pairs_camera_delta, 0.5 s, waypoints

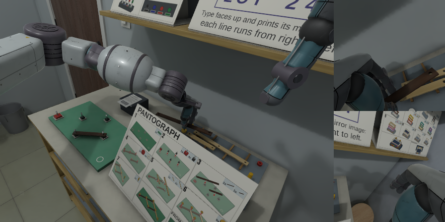R 187 -21 198, -6 82 57, 100 1 9, 119, tips 21 -14 152, 30 130 154, 6 130 155. L 88 53 804, -5 82 58, -52 47 -71, 16, tips 21 -39 153, 33 -76 154, 9 -74 154. Base. Camera 609, 6 -81 -58

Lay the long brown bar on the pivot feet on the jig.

R: position x=+0 y=+0 z=+0 rotation rx=-0.1 ry=+0.0 rz=-0.1 thumb thumb_x=+0 thumb_y=+0 thumb_z=+0 | L: position x=-192 y=-54 z=+26 rotation rx=-0.2 ry=-9.6 rz=-6.5 grip=-14 thumb thumb_x=+0 thumb_y=-9 thumb_z=-3 index index_x=+0 index_y=+3 index_z=-1 middle middle_x=+0 middle_y=+5 middle_z=-2 | base forward=+0 left=+0 turn_left=+0.0
